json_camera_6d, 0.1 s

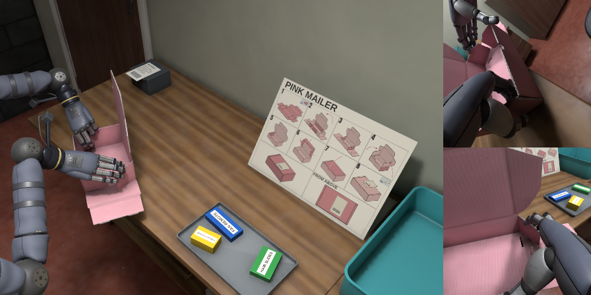R -364 54 1246, 8 26 96, 99 8 -10, 96, tips 15 -36 107, 21 124 111, 4 132 108, -13 131 105, -31 125 83. L -441 -18 1419, 25 67 69, -40 -58 71, 16, tips 16 -29 124, 23 -62 124, 7 -59 124, -10 -43 54, -22 -42 51. Base. Camera 1750, 0 -74 -67
{"right": {"position": [-0.364, 0.054, 1.246], "rotation": [0.100, -0.964, 0.247, 0.992, 0.076, -0.102], "gripper": 0.096, "thumb": [0.015, -0.036, 0.107], "index": [0.021, 0.124, 0.111], "middle": [0.004, 0.132, 0.108], "ring": [-0.013, 0.131, 0.105], "little": [-0.031, 0.125, 0.083]}, "left": {"position": [-0.441, -0.018, 1.419], "rotation": [-0.880, 0.457, -0.126, -0.403, -0.580, 0.708], "gripper": 0.016, "thumb": [0.016, -0.029, 0.124], "index": [0.023, -0.062, 0.124], "middle": [0.007, -0.059, 0.124], "ring": [-0.010, -0.043, 0.054], "little": [-0.022, -0.042, 0.051]}, "base": [0.000, 0.000, 0.000]}

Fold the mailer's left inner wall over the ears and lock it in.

{"right": {"position": [-0.363, 0.072, 1.218], "rotation": [0.011, -0.949, 0.314, 0.998, -0.007, -0.055], "gripper": 0.096, "thumb": [0.015, -0.037, 0.106], "index": [0.011, 0.138, 0.098], "middle": [0.012, 0.122, 0.112], "ring": [-0.013, 0.131, 0.105], "little": [-0.031, 0.125, 0.083]}, "left": {"position": [-0.442, -0.031, 1.407], "rotation": [-0.880, 0.455, -0.134, -0.405, -0.574, 0.711], "gripper": 0.044, "thumb": [0.015, -0.017, 0.125], "index": [0.023, -0.077, 0.125], "middle": [0.007, -0.077, 0.125], "ring": [-0.010, -0.041, 0.063], "little": [-0.021, -0.040, 0.055]}, "base": [0.000, 0.000, 0.000]}
